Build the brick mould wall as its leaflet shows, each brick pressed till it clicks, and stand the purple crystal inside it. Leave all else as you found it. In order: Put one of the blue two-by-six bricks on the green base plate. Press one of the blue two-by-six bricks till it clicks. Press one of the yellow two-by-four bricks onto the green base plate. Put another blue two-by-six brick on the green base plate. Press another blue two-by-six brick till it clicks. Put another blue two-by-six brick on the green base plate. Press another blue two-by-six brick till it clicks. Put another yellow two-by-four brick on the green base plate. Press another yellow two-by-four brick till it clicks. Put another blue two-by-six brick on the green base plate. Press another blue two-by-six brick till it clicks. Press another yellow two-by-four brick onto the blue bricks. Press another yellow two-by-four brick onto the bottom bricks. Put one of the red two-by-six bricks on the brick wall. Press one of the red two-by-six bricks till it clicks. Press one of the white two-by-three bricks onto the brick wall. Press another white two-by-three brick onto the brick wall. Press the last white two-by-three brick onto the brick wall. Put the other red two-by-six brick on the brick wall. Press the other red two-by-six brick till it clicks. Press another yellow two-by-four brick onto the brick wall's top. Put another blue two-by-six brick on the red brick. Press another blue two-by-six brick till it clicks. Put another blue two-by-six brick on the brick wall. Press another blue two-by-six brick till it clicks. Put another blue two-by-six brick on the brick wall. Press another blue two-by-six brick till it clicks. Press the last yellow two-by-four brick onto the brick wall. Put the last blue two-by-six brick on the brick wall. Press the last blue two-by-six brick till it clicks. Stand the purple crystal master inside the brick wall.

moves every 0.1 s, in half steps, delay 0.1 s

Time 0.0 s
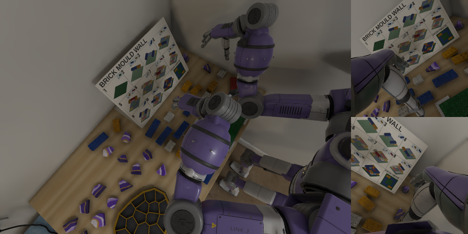C569 R538636370500600500421500561096t515488623i521606624m504606625r487607622e567643312 L509647307500600500579500439096t515512623i521394624m504394625r487393622e500618224

hold
B499501499
B498504495
B496508490
B494512485
B492516481
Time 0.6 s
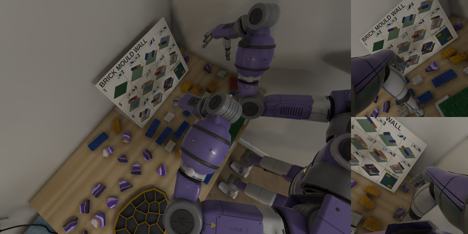C569 R540636370500600500422500563096t515488623i521606624m504606625r487607622e568643311 L510647307500600500578500437096t515512623i521394624m504394625r487393622e499618224

B491520476
B489524472
B488527468
B486531464
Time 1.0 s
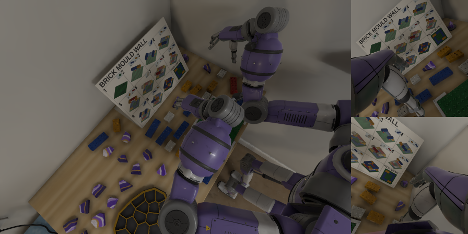C569 R546636366500600500426500568096t515488623i521606624m504606625r487607622e571643305 L512647306500600500574500432096t515512623i521394624m504394625r487393622e496618224

B485533461
B484535459
B484536457
B483538454
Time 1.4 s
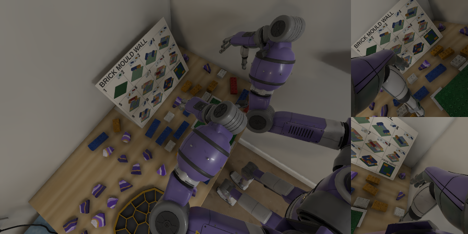C569 R557635359500600500434500576096t515488623i521606624m504606625r487607622e574643296 L516647303500600500565500424096t515512623i521394624m504394625r487393622e491618223

B483539454
B482540453
B482541452
B482540453
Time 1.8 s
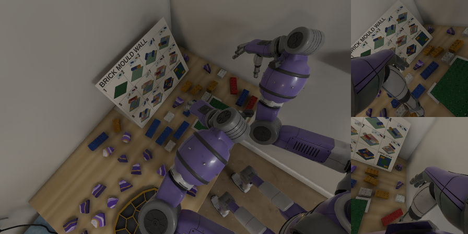C569 R568636350500600500446500584096t515488623i521606624m504606625r487607622e577643284 L520647299500600500554500416096t515512623i521394624m504394625r487393622e484618224

B483538455
B483537455
B484535458
B485534460
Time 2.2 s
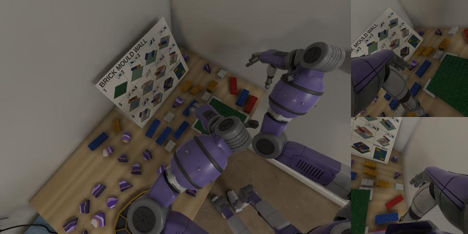C569 R578636338500600500458500591096t515488623i521606624m504606625r487607622e578643273 L524647295500600500542500409096t515512623i521394624m504394625r487393622e478618225

B486532462
B487528467
B488524471
B490521474
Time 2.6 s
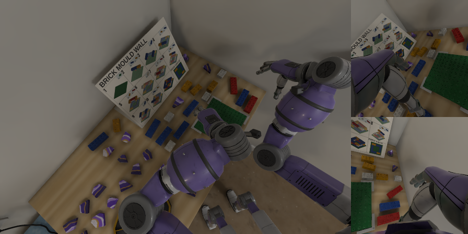C569 R585635328500600500468500595096t515488623i521606624m504606625r487607622e577643263 L526647291500600500532500405096t515512623i521394624m504394625r487393622e473618227

B492518478
B493515483
B495510488
B497506493
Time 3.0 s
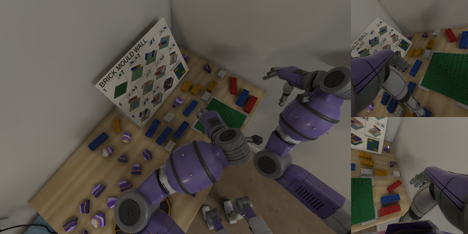C569 R589636322500600500474500597096t515488623i521606624m504606625r487607622e577643257 L527647289500600500526500403096t515512623i521394624m504394625r487393622e470618228

hold
hold
hold
hold
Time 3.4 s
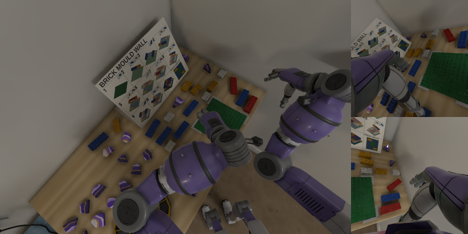C569 R589636321500600500476500597096t515488623i521606624m504606625r487607622e576643256 L528647288500600500524500403096t515512623i521394624m504394625r487393622e469618229

hold
hold
R501496506504500498500
R504486516509500493500
R507474529515498486500
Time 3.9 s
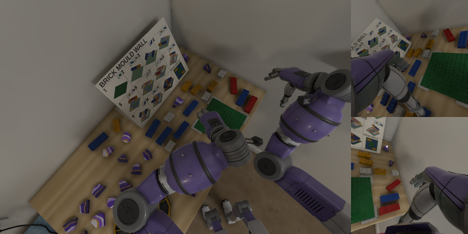C569 R590635321501600502476498597096t515488623i521606624m504606625r487607622e576643256 L528647288500600500524500403096t515512623i521394624m504394625r487393622e469618229

R509458541524498477500
R510442553533498470500
R509426561538498465500
R510408569545496457500
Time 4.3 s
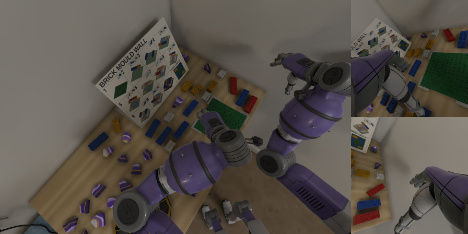C569 R592625332519596521473485595096t515488623i521606624m504606625r487607622e578641259 L528647288500600500524500403096t515512623i521394624m504394625r487393622e469618229

R506390572551496450500
R500370570556496441500
R489358564559494435500e529476525
R478344557562494428500e535476526
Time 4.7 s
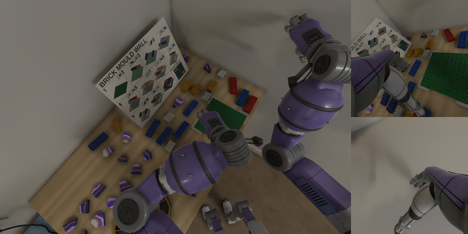C569 R594599348551568552460465585096t515488623i521606624m504606625r487607622e582636263 L528647288500600500524500403096t515512623i521394624m504394625r487393622e469618229

R463338547566494424500e535474526
R445338532565494418500e537472524
R430350518565494416500e539470524
R415362510564494410500e541468523
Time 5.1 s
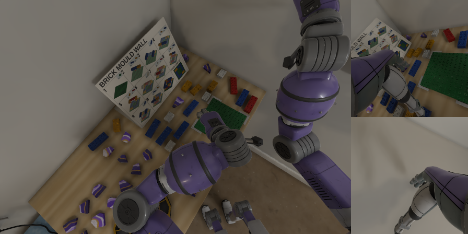C569 R586563357570504572435461565096t515488623i521606624m504606625r487607622e589629269 L528646288500600500524500403096t515512623i521394624m504394625r487393622e469619229

R404386503560494409500e543468521
R397414498556494409500e542468519
R395442494554494409500e544468517
R399474498548494410500
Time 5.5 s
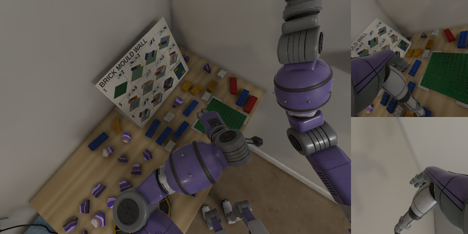C569 R565538357546435560415486551096t515488623i521606624m504606625r487607622e597621273 L528647288500600500524500403096t515512623i521394624m504394625r487393622e469618229

R410502502542494413500
R426526509535496417500
R441542513531496424500
R460552517524494431500
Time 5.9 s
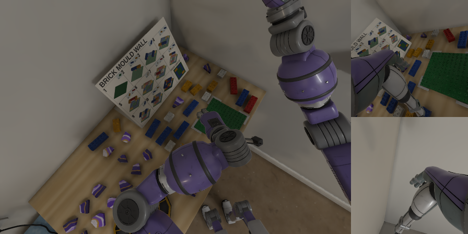C569 R545538357495407537417525550096t515488623i521606624m504606625r487607622e606615276 L528647288500600500524500403096t515512623i521394624m504394625r487393622e469618229

R474560517519494437500
R490556517514496446500
R498554518511496454500
R504546516508498465500
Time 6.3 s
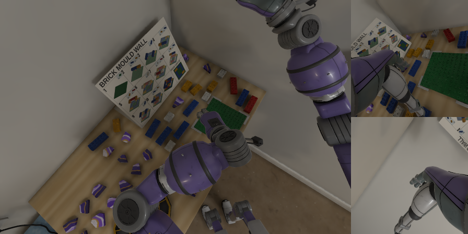C569 R539552360451416523433553552096t515488623i521606624m504606625r487607622e613609277 L528647288500600500524500403096t515512623i521394624m504394625r487393622e469618229

R505538511505498473500
R507524507502498482500
R504512504501500490500
hold
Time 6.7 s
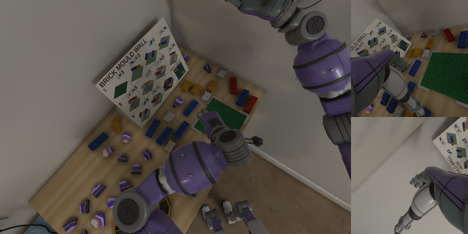C569 R540558362440423521441560553096t515488623i521606624m504606625r487607622e615608277 L528647288500600500524500403096t515512623i521394624m504394625r487393622e469618229

hold
hold
hold
R497500492504498496500
R492502479513496486500
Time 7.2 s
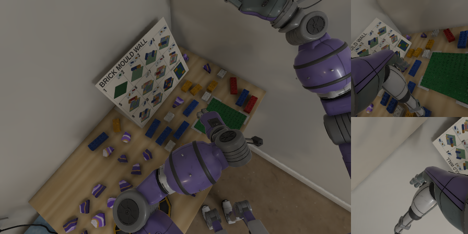C569 R539558362439423521441561553096t515488623i521606624m504606625r487607622e615608277 L528647288500600500524500403096t515512623i521394624m504394625r487393622e469618229

R485504461526492477500
R484512446534490466500
R480520430543488457500
R482534417554486447500
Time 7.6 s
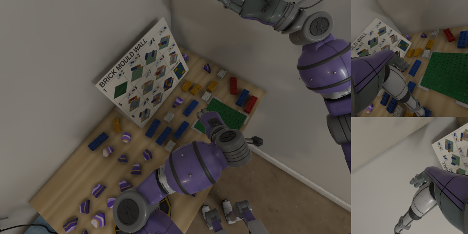C569 R536559354427432506448561560096t515488623i521606624m504606625r487607622e619609277 L528647288500600500524500403096t515512623i521394624m504394625r487393622e469618229

R487552409563484438500e548512496
R497572406568484430500e550512496
R509590406574482425500e556510494
R526602412577482421500e557510491
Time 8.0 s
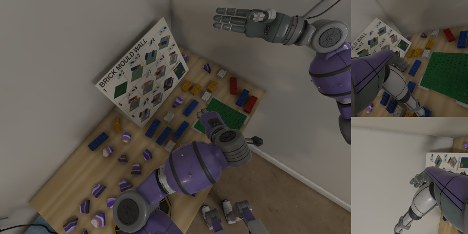C569 R533574331405483473468545583096t515488623i521606624m504606625r487607622e633611276 L528646288500600500524500403096t515512623i521394624m504394625r487393622e469618229

R544612424577482419500e555512490
R559610439575484417500e555510486
R575604451571486419500e554506484
R586594462567488420500e552508482
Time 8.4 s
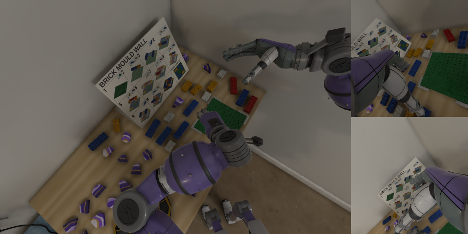C569 R541597317416546471475515596096t515488623i521606624m504606625r487607622e642613274 L528646288500600500524500403096t515512623i521394624m504394625r487393622e469618229

R591580471560490425500e550506480
R588560478552492432500e546504481
R583546482547496440500e540502481
R575532485540498447500e536500482
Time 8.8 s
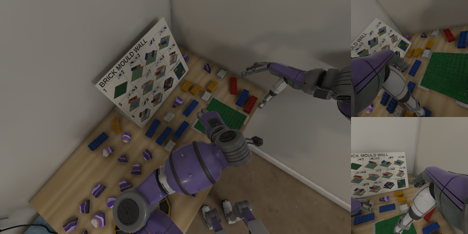C569 R561616312455589498468486594096t515488623i521606624m504606625r487607622e653615270 L528647288500600500524500403096t515512623i521394624m504394625r487393622e469619229

R561520487529498458500e528500485
R545512491521498469500e519502490
R532508494514500480500e513504492
R514502496507500489500
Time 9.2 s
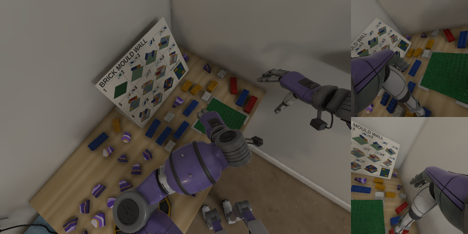C569 R576622310485597521461475589096t515488623i521606624m504606625r487607622e660615266 L528647288500600500524500403096t515512623i521394624m504394625r487393622e469619229

hold
R500502500
hold
hold
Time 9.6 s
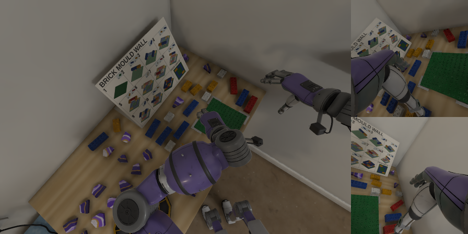C569 R578622309489597523460474588096t515488623i521606624m504606625r487607622e660615266 L528647288500600500524500403096t515512623i521394624m504394625r487393622e469618229

hold
Ri501500500r500492501
Ri502500500m501500500r500462496
Ri502500500m502500500r502437471
Rr502448450
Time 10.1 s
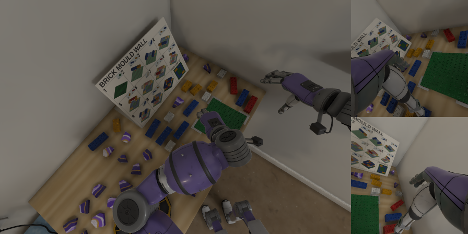C569 R578622309489597523460474588096t515488623i523606624m505606625r487565615e660615266 L528647288500600500524500403096t515512623i521394624m504394625r487393622e469618229

Rr503474455
Rr501496474
hold
Rr500501496
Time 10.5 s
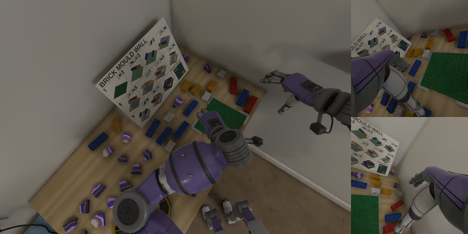C569 R578622309489597523460474588096t515488623i523606624m506606625r490540569e660615266 L528647288500600500524500403096t515512623i521394624m504394625r487393622e469618229

R486492498500498500500t500505501i500491501m500494500 L498486500
R463480496498494498500t500511501i500486501m500489500r500500499 L494462501
R431480492494488497500t500511501i501486500m500488500 L482434498504502502500
R400498489491480495500t500513500i501489500m500488500 L462418498508506503500
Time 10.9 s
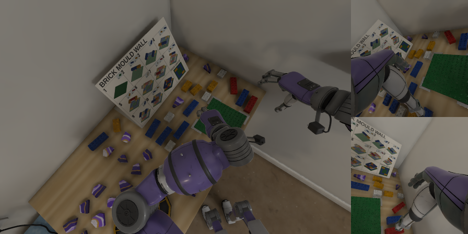C569 R571619308489597521456477587081t515498624i523592625m506596625r490540566e653613270 L526639288500600501524501403096t515512623i521394624m504394625r487393622e469615228

R378516486491476495500t500512500i500489500m500488500 L437412497514510502500
R369530485491476493500t500512500i500494500m500488500e397498530 L415420498518512502500
R371542485489476493500t500506500i500495500m500495500e398502522 L403436495521514504500
R378548486491476495500t500504500m500496500e403510513 L401458495521514504500
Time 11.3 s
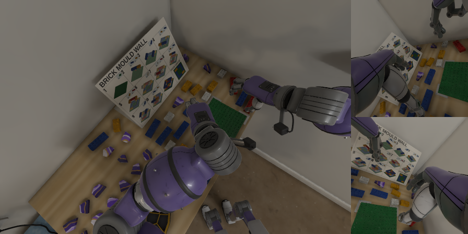C569 R547624306491599513442485580058t515510624i524582625m506583625r490540566e637613275 L512624288498599512517512402096t515512623i521394624m504394625r487393622e462611220

R382560486491478495500t500503500i500497500 L409482496520514502500
R388568487493480495500t500512499i499493500m500493499r500500498 L427506496516510502500
R394580488493480495500t500502500i500499500m500499500r500500499 L451514498510506501500
R402590489495480494500t500498500i500502500r500500501 L480510500
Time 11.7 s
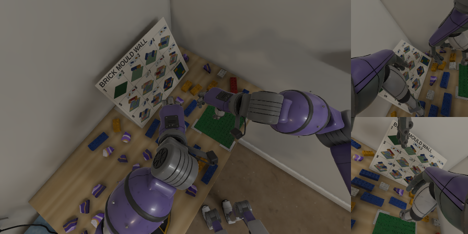C569 R523637302495600505429493570045t515518624i523577625m506578625r490540565e615616277 L495621288498597525508525403096t515512623i521394624m504394625r487393622e453613202

R413602492495482494500r500500501 L496504500502500500500
R429608494498486496500e441542481
R445612494498490498500e456544481 L500500500
R461606496498494498500e470546481
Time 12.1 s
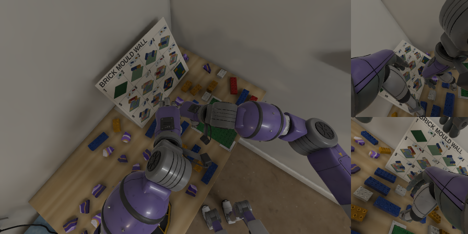C569 R505659300499600501421499561052t515514624i524580625m506580625r490540566e599624273 L493622288498597526507526404096t515512623i521394624m504394625r487393622e452614199

R480590498500496500500e482544484 Le500494498
R492574501e495536489
R498548500
R500524500
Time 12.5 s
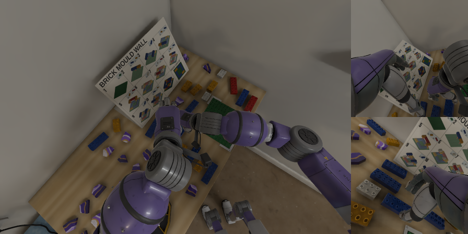C569 R501677300500600500419500559052t515513624i524580625m506580625r490540566e594632270 L493622288498597526507526404096t515512623i521394624m504394625r487393622e452613199

hold
hold
hold
R502524500498502500500
R504546498
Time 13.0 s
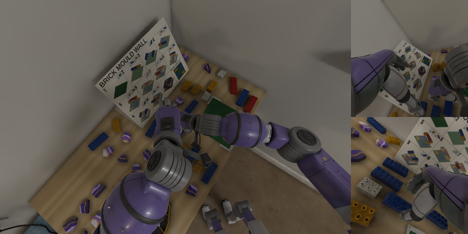C569 R501678300500600501419499559052t515513624i524580625m506580625r490540566e594634269 L493622288498597526507526404096t515512623i521394624m504394625r487393622e452613199

R504548498
R502536500
R500526500
R498518498
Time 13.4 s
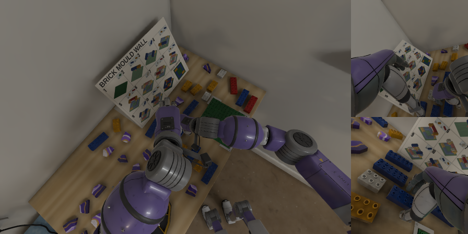C569 R502687299500600500420500560052t515513624i524580625m506580625r490540566e595638268 L493622288498597526507526404096t515512623i521394624m504394625r487393622e452613199

R500512500
R502512500m501501500
hold
hold
hold
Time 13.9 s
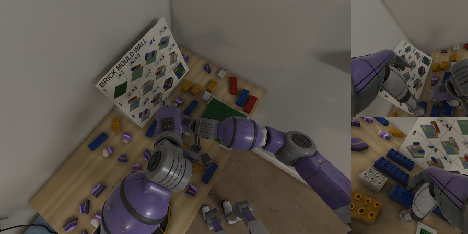C569 R501688299499600500420500560052t515513624i524580625m506580625r490540566e594639267 L493622288498597526507526404096t515512623i521394624m504394625r487393622e452613199

R500500500t501505500i500495500m500496500
R500488502
R500486502t500505500i500495500m500495500
Rt500504500i500495500m500496500
Ri500495500m500496500
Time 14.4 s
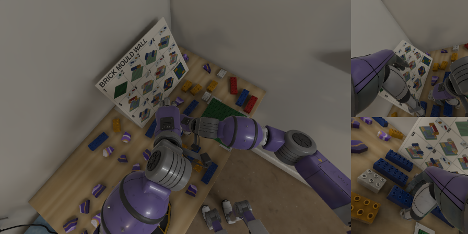C569 R501686299500600500420500560041t515519624i524574625m506575625r490540566e594639268 L493622288498597526507526404096t515512623i521394624m504394625r487393622e452613199

Rt500503500i500495500m500496500
Rt500503500i500495500m500496500
Rt500504500i500495500m500496500
Ri500495500m500496500
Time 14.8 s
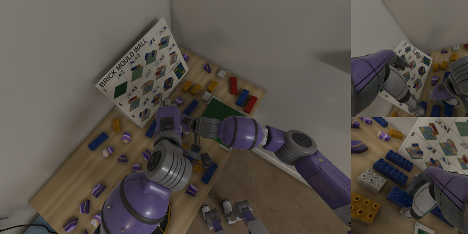C569 R501686299500600500420500560033t515522624i524569625m506570625r490540566e594639268 L493622288498597526507526404096t515512623i521394624m504394625r487393622e452613199

Rt500504500i500495500m500496500
Rt500499500i500500499m500496500
Rm500498500
R500496500t501514497i499492498m500495498r500500499
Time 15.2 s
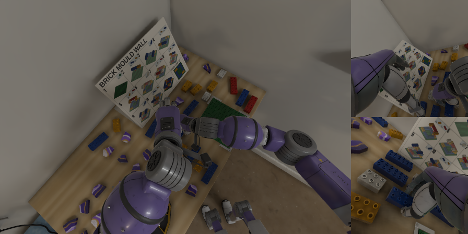C569 R501686299500600500420500560030t515522624i524566625m506567625r490540566e594638268 L493622288498597526507526404096t515512623i521394624m504394625r487393622e452613199

R500474500t502529492i498485497m499490496r500500497
R506450501t504537486i497481494m499485493
R536444514r500500497e533470522
R568454530t504536486i498479493m499483493r500500497
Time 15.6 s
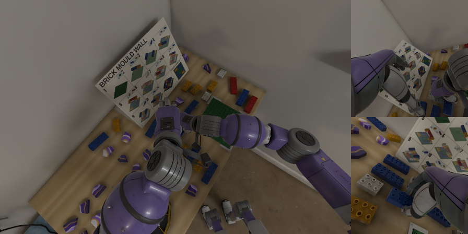C569 R504678300500600500420500560025t515525624i523565626m506566625r490540563e598635270 L493622288498597526507526404096t515512623i521394624m504394625r487393622e452613199

R591474542500500498500
R600494545r500500497
R595512541
R578522533r500501497
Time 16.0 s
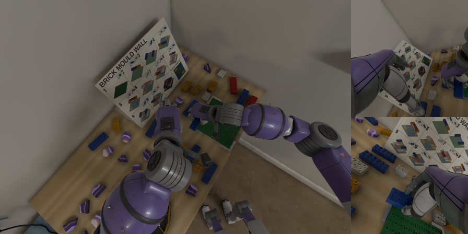C569 R522675308500600500420500560025t514525624i525564626m506566625r490540560e611634273 L493622288498597526507526404096t515512623i521394624m504394625r487393622e452613199

R553530522
R528534513e524508497
R511522507t506536485m500484493r500501498
R504508502
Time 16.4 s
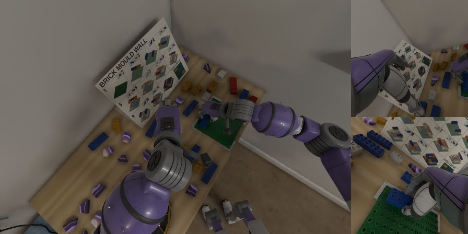C569 R532681313500600500420500560025t514525624i525564626m506566625r490541557e621637273 L493622288498597526507526404096t515512623i521394624m504394625r487393622e452613199

hold
Ri495480492r500501500
hold
R500506502494504505500
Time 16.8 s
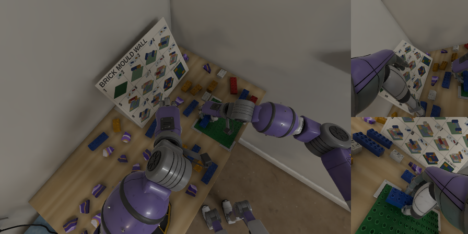C569 R532682313500600500420500560025t515525624i523565626m506566625r490543556e622637273 L493622288498597526507526404096t515512623i521394624m504394625r487393622e452613199

R502510502491508507500
R504510502494508505500
R502506502498504502500
R500504500
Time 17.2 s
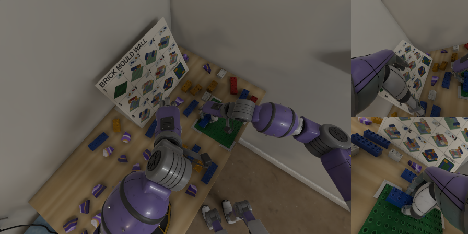C569 R532683313497600496423500563025t516525624i522565626m506565625r490543556e622638273 L493622288498597526507526404096t515512623i521394624m504394625r487393622e452613199

R500506500
R502514500500500498500
R506526499
R508538499498500496500
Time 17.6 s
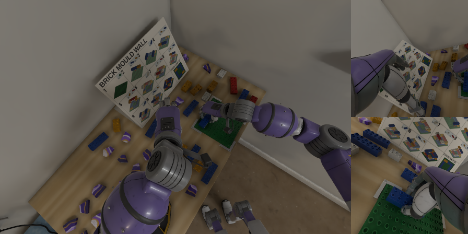C569 R532684313497600496423500563025t516524624i522564625m506565624r490543556e622639272 L493622288498597526507526404096t515512623i521394624m504394625r487393622e452613199

R508548497495500494500
R508550497
R508542497
R506520497500500496500
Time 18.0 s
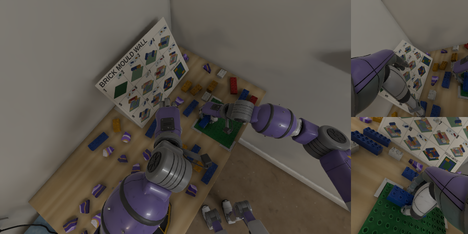C569 R532686313497600496422500563025t516524624i522564625m506564623r490543556e622640272 L493622288498597526507526404096t515512623i521394624m504394625r487393622e452613199

R502504500500500498500
R502502500500500500500
R502502500
hold
